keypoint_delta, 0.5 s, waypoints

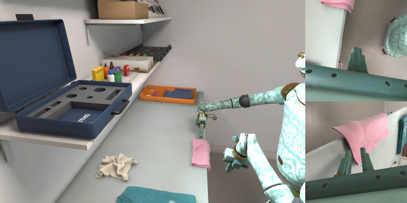R 331 767 1247, -16 66 -73, -14 -75 -65, 22. L 367 697 827, -16 93 32, 95 24 -21, 0. Base. Camera 1606, 0 38 92, 100 0 0

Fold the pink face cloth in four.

R501499503500501501500501501 L500500500
